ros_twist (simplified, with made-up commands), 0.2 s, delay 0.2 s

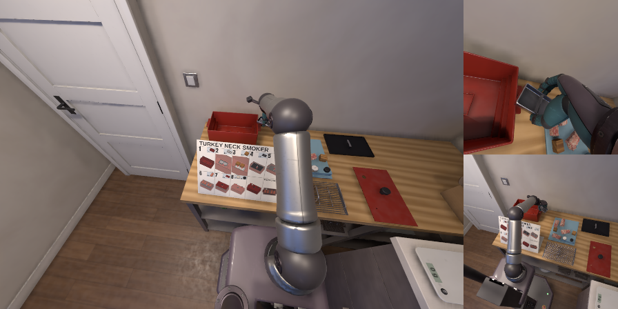R 757 53 168, 0 0 -100, 91 -42 0, 49, tips 15 14 124, 24 78 125, 6 78 125, -10 42 56, -22 42 51. Base. Camera 17 164 792, 60 8 -80, 13 -99 0

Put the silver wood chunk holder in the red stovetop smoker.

twist: {linear: {x: 0.014, y: 0.230, z: -0.012}, angular: {x: -0.01, y: 0.01, z: 0.53}}
gripper: {position: 0.034}
thumb: {thumb_x: 0.000, thumb_y: 0.000, thumb_z: 0.000}
index: {index_x: 0.000, index_y: 0.000, index_z: 0.000}
middle: {middle_x: 0.000, middle_y: 0.000, middle_z: 0.000}
ring: {ring_x: 0.000, ring_y: 0.000, ring_z: 0.000}
little: {little_x: 0.000, little_y: 0.000, little_z: 0.000}
cmd_vel: {linear: {x: 0.000, y: 0.000}, angular: {z: 0.00}}
